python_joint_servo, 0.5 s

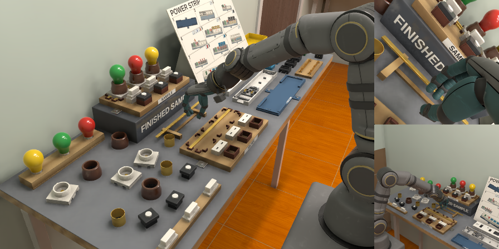R joints 12 12 -7 113 45 18 -57, 528 -104 53, 10 -2 -99, 99 0 10, 16, tips 12 25 105, 20 54 105, 6 54 106. Torso joints 411. Base. Camera 92 645 578, 44 -71 -54, -85 -52 0
arm.servo_j([0.204, 0.216, -0.123, 1.969, 0.777, 0.318, -0.990])
arm.gripper.move(0.016)
arm.move_thumb(0.012, 0.025, 0.105)
arm.move_index(0.020, 0.054, 0.105)
arm.move_middle(0.006, 0.054, 0.106)
torso.move(0.411)
base.move(0.000, 0.000, 0.000)

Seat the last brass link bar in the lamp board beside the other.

arm.servo_j([0.235, 0.396, -0.083, 1.774, 0.837, 0.324, -1.015])
arm.move_index(0.020, 0.054, 0.106)
arm.move_middle(0.006, 0.054, 0.105)
